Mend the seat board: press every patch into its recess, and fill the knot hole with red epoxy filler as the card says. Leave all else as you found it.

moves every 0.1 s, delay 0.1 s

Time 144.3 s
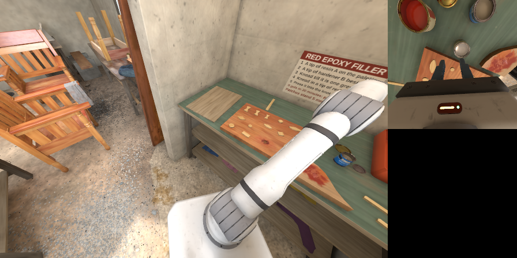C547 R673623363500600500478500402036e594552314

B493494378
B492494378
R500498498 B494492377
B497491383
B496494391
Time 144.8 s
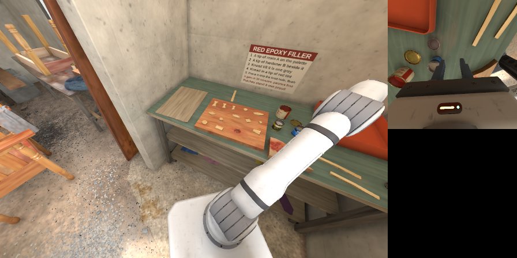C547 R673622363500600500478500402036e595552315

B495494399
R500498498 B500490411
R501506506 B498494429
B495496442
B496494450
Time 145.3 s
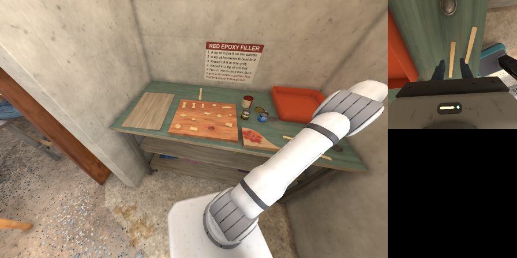C547 R672624362499600499478499402036e594552313

R502505504 B495494459
R499501502 B495495470
R498497499
R500501502
R499500502
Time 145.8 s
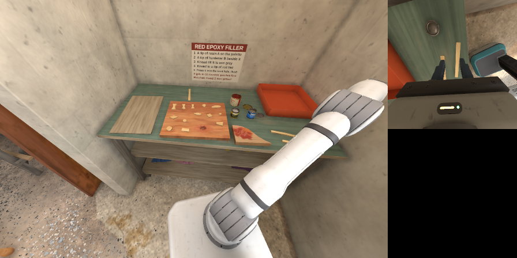C547 R672622363500600500478500402036e594552314

hold
hold
hold
hold
R495504504499500496500 B500500500
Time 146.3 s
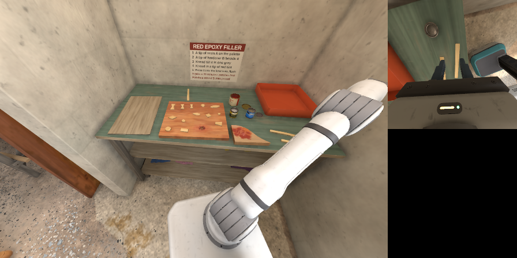C547 R672622363500600500478500402036e594552314

R490508508498501491500
R482514515496502485500
R478518517495502480500
R473520521494502476500
R471521523494502475500
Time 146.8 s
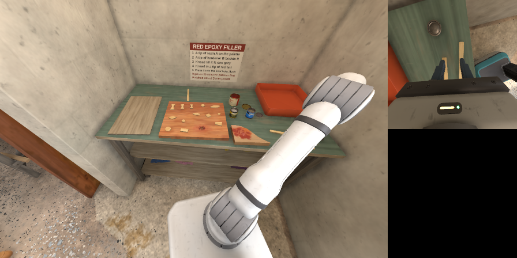C547 R664629370524597493475499403036e584544317

R470521523494502475500
R471522523494502475500
R476524520495501479500
R483526514496501485500
R492523506498501492500
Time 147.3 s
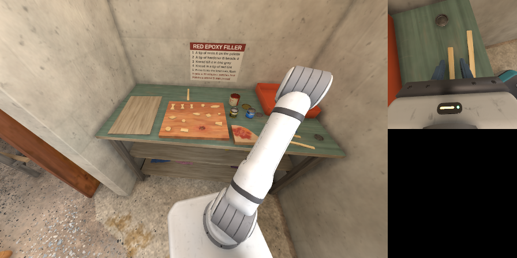C547 R650642381561577483473500404036e570543328

R497518502
R500509500
hold
hold
hold
hold
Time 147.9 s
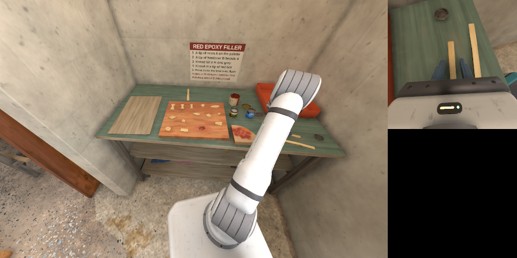C547 R649648383564574481472500404036e569547333

R500501500
R499502500
R499504501500500500497
R500504501
R500505500500500500495
R500505499
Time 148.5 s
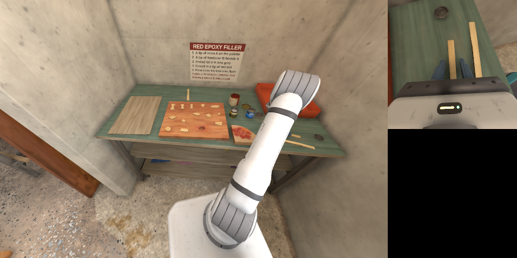C547 R648649383564575481472500404034e570548334

R500506500
R500506500
R500506500
R500506500
R500506500
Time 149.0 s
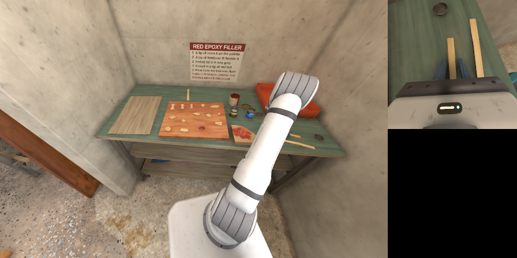C547 R648652383564574481472500404031e570549335

R500500500
hold
hold
hold
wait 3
R500499500500500500477
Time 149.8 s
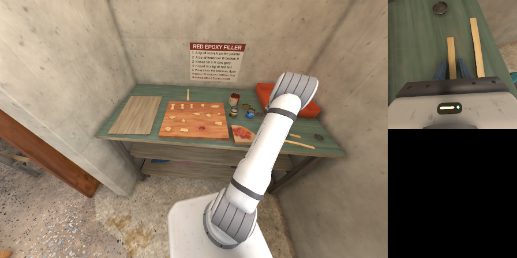C547 R648653383564574481472500404031e570549335

hold
hold
hold
hold
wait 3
R500491500
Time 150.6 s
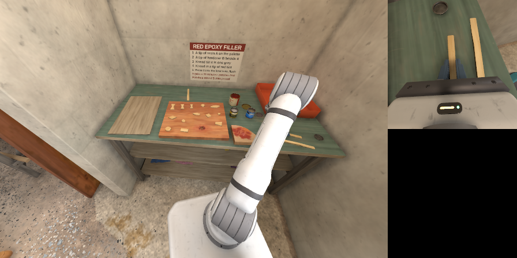C547 R648653383564574481472500404016e570549335

R498482501
R492471503501502504500
R484466507503505509500
R470471514506509516500
R457480520508513522500
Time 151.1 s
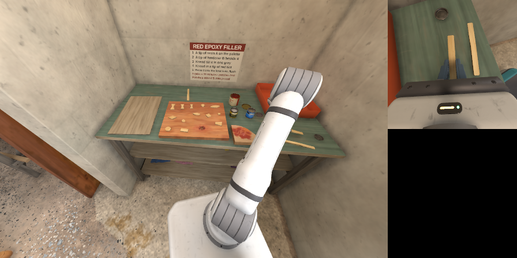C547 R645642384559579481469500405016e567544332

R450486525510514525500
R448487526512514526500
R448487527514514525500
R449486527515515525500
R450485528516515524500
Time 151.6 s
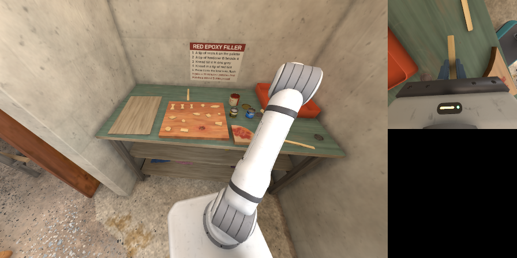C547 R620633397518598490447501415016e564541330

R451484528518515523500
R451484529519515522500
R451483529520515521500
R452482529521515519500
R453481529522515518500
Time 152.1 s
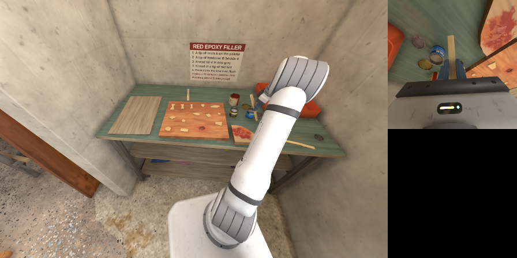C547 R594625413479595523426500433016e560536325

R456482528522514516500
R461484525520513514500
R472488518515510510500
R483492511510507506500
R492497506506503503500
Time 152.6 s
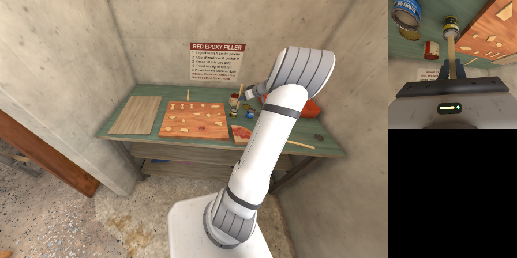C547 R573616426467573560412500452016e553529319

hold
R500500500
hold
R500501500
R500505502
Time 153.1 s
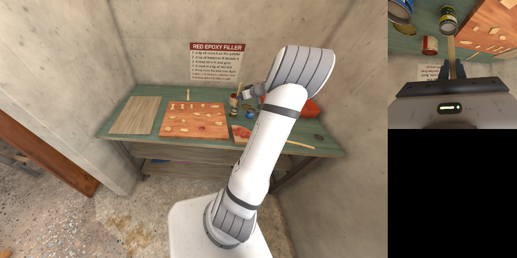C547 R571615428467569565411501454016e552529319

R501511503
R501518503
R501523501
R500525500
R500524499
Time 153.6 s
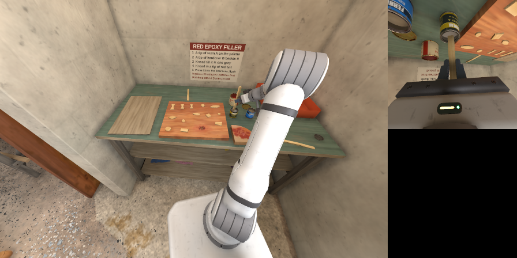C547 R571623429467569565411501454016e554531322

R500519500
R500512500
R499498499
R500484499
R500469499
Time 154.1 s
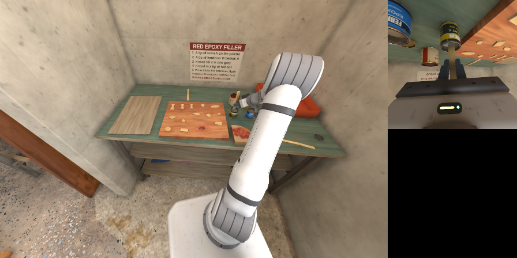C547 R571628429467569565411500454016e555534325

R500460497500499501500
R501459485500493500500
R502467470500486500500
R503484458500480500500
R503500450500477501500
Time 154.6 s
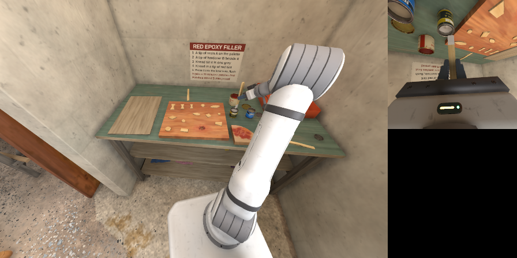C547 R571610420459569560418501443016e553527316

R503509447499475501500
R504510446499475500500
R504511446500475500500
R504512447500475501500
R504517454499478501500
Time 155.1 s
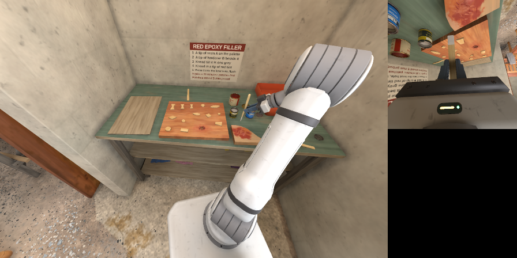C547 R573615392437569537450501413016e558526310

R503523464499483500500
R501523479500490500500
R500518492
R500511498
hold
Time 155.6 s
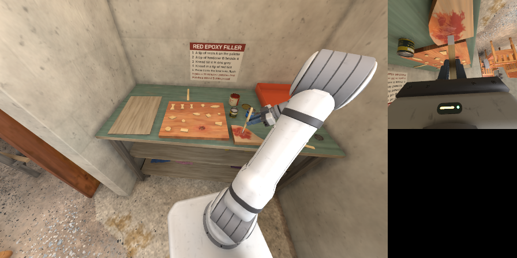C547 R574625379431569522469500405016e564529311

R500500500
hold
hold
hold
R501501502
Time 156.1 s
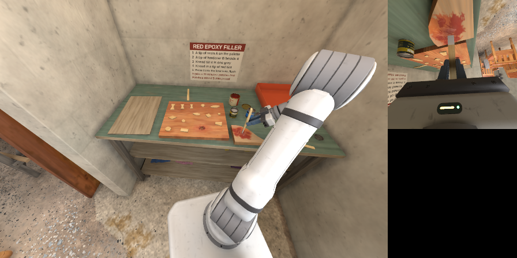C547 R574625379431569522469500405016e564529311

R501504504
R501505504
R501505502
hold
R500502500
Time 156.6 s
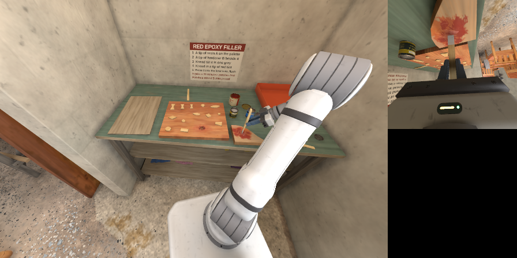C547 R574627381431569522469500405016e565530313

R499501496
R497501490
R497502492
R500502503
R503501513
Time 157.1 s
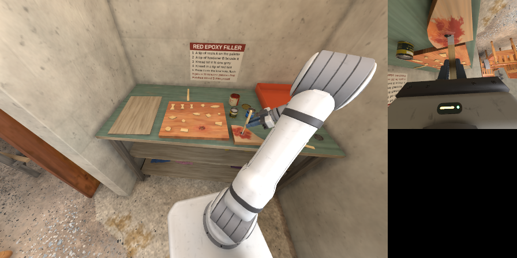C547 R574627379431569523469501405016e565530312

R505502517
hold
R499501497
R496501488
R495501484
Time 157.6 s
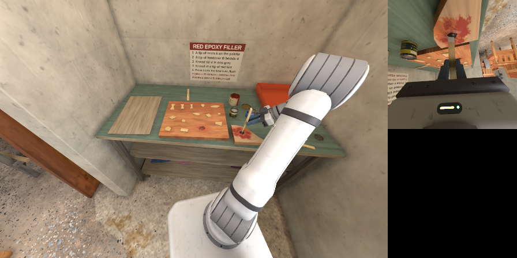C547 R575627382431568523469500405016e566531314

hold
R501501503
R504501512
R505502517
R503501510
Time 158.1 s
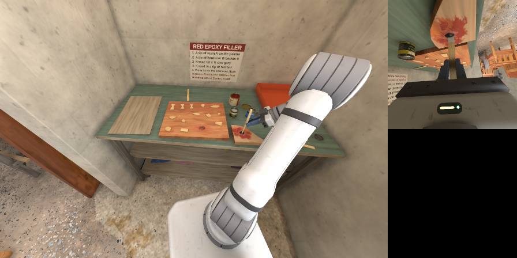C547 R575627381430568522469499405016e566531313

R499501498
R497501492
hold
R499501498
hold
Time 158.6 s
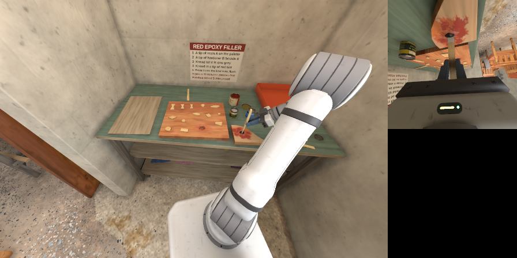C547 R575627381431569523469500405016e565531313

hold
R500492499
R502484500499500498500
R516483501497499490500
R532491502494499481500
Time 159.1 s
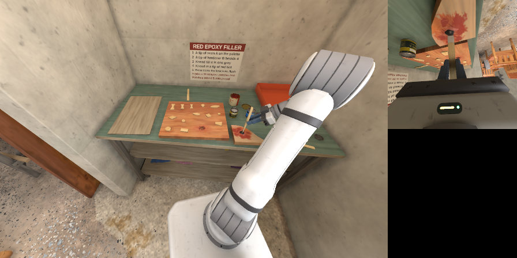C547 R575623381433571522469500405016e564529312

R545506502491499473500
R552518502490500469500
R557523502490500466500
R559522502490499465500
R558520502490499465500
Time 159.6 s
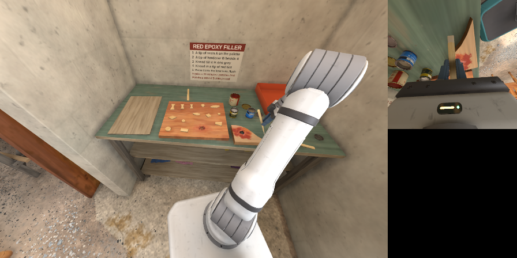C547 R601629381477597507470500405016e562529313

R558520503490499465500
R559519503490499465500
R558518502490499465500
R557518502490499466500
R553518503491499468500
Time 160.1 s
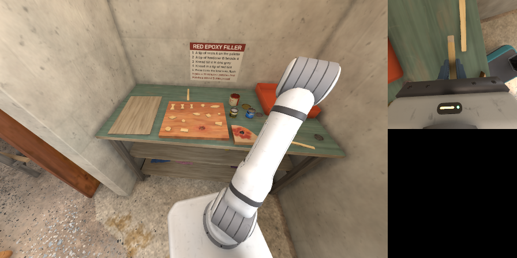C547 R632639382537592488471500404016e564536323

R539523503493499475500
R524527502496499484500
R511525501498499492500
R503520500
R500511500500500499500
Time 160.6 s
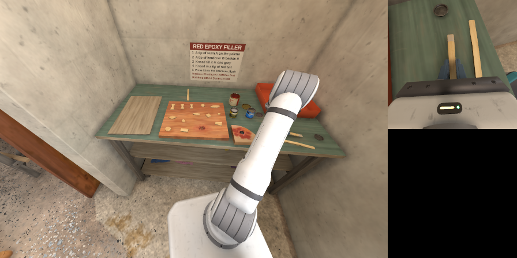C547 R647651383564575481472499404015e569548334

hold
hold
hold
R500500499500500500517
hold
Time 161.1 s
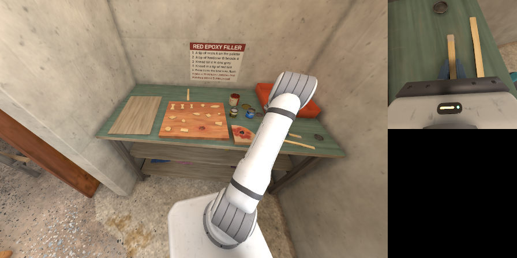C547 R647652383564574481472500404015e570549335

hold
hold
hold
hold
R499495500
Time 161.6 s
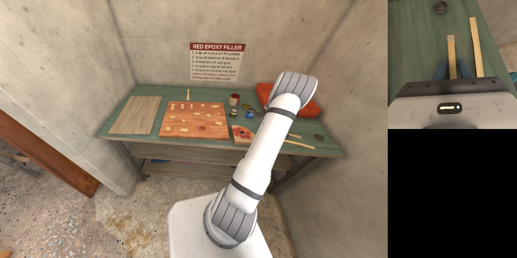C547 R647652383564574481472500404032e570549335

R500486500
R504482491500501500500
R512484476
R518492464500501500503
R521501459500502500500
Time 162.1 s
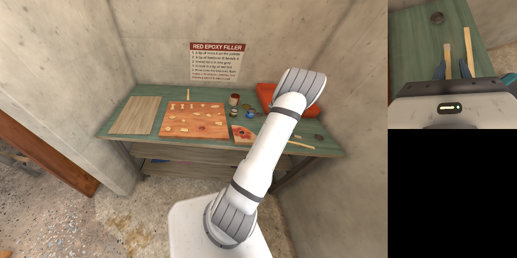C547 R650646377564574481471500404032e569545331

R518506464500502500500
R513505474
R507502484500501500500
hold
hold
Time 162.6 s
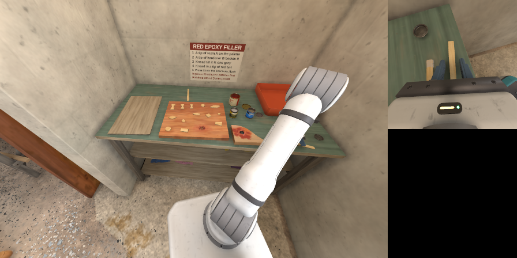C547 R657648362563574479469500405035e574542324

R500500500
hold
R500501500
R500503501
R500504501500500500497
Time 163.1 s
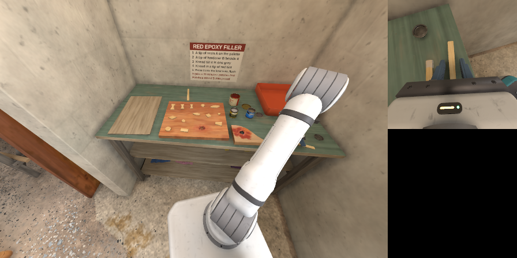C547 R657648362563574479469500405035e574542324

R500504501500500500497
R499504500500500500497
R500505500
R500506500
R500506500
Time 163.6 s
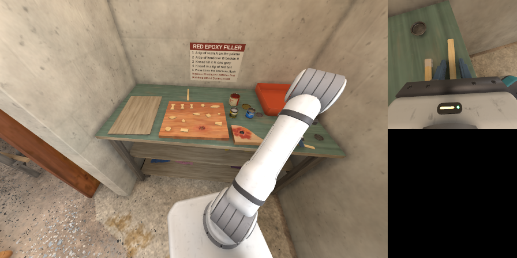C547 R657651362563574479469500405031e575543325

R500506500
R500506500
R500506500
R500500500
hold
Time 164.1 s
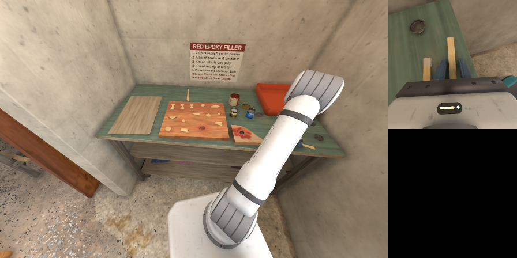C547 R657653363564574479469500405031e576544326

hold
hold
hold
hold
hold
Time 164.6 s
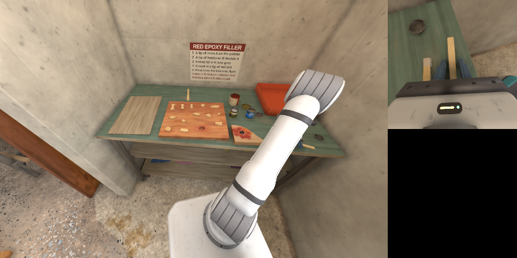C547 R657653363564574479469500405031e575544326

R500499500500500500476
hold
hold
hold
hold
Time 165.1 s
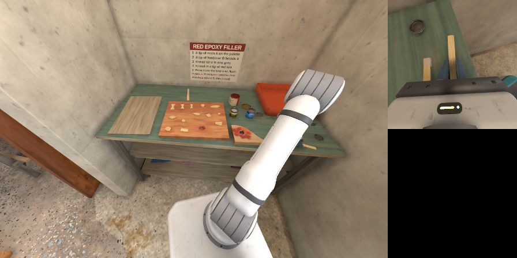C547 R657653363564574479469500405016e575544326

hold
hold
hold
R500492499
R499482500
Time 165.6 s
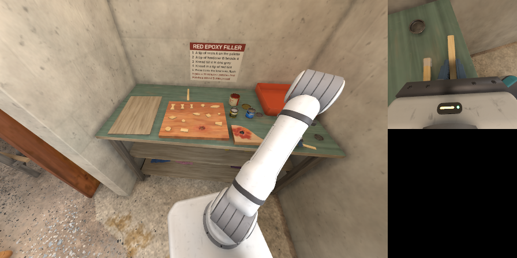C547 R657652362563574479469500405015e575544326

R494472504501502504500
R488466511503506508500
R478471521506512515500
R468480530509516521500
R462486536512518524500
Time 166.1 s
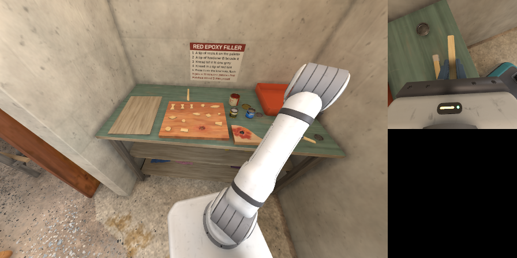C547 R650638369549584477457500410015e571539322

R460487538515518525500
R460487539517519524500
R461486540518519523500
R461485541520519522500
R462484541521519520500
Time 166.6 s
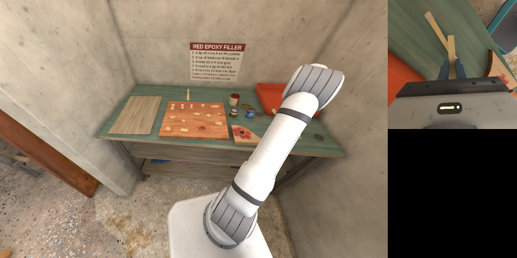C547 R630631389504600496430500429015e571541324

R463483541522519518500
R464483542524519517500
R465482542525519515500
R467481542525519514500
R469482540525518512500
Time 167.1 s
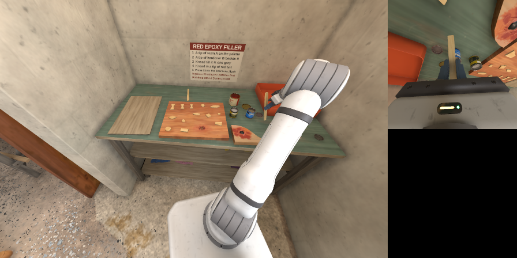C547 R611621412481589541410501457015e568536321

R474484535523517509500
R481488525517513505500
R488492516511509503500
R495497508506505502500
R498499502
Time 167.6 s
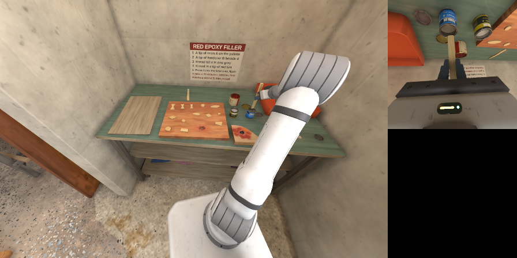C547 R600615426485569570402500479015e561531318

hold
hold
R503506502
R505512504
R504519503
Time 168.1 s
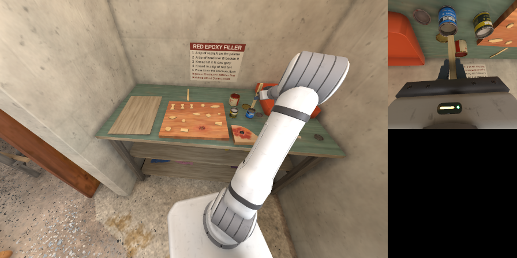C547 R601616427485569571402500479015e561532319

R501522501
R500525499
R500524500
R500519500
R500512500
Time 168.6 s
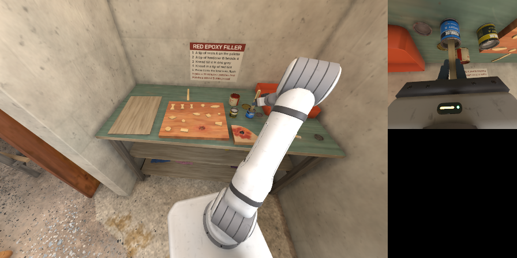C547 R601628428485569571402500479015e564536323

R500497499
R500482499
R499465498500499500500
R497456495500497500500
R489459481500489500500
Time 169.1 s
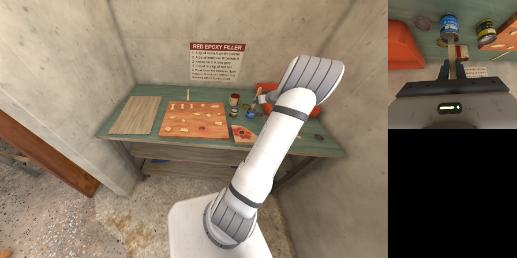C547 R601620427484569571402500478015e563534321

R480471466500479500500
R475488455500473500500
R472502450500470501500
R470509447500469501500
R471510446500468501500
